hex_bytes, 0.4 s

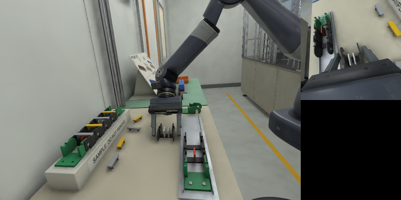R 22 275 508, -13 73 -67, -98 0 18, 72. Base. Camera 1179, -3 30 95, 99 11 0

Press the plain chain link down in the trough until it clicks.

8C6805735800800800589800800800
